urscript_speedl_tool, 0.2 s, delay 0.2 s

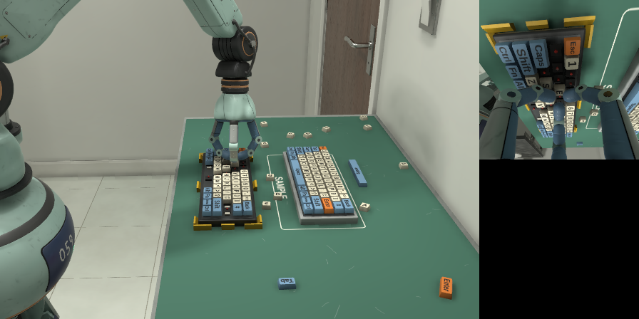R -13 495 1022, -1 97 -23, 85 -11 -52, 14, tips 0 -15 133, 14 8 133, -12 7 133. Base. Camera 540, 0 43 90, 100 0 0

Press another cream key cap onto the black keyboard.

speedl(in_tool([0.009, -0.006, 0.004, 0.17, 0.30, 0.00]), a=5)
rq_move(255)
set_thumb([0.000, 0.015, 0.000])
set_index([-0.011, -0.006, 0.001])
set_middle([0.015, -0.009, -0.004])
set_base([0.000, 0.000, 0.00])
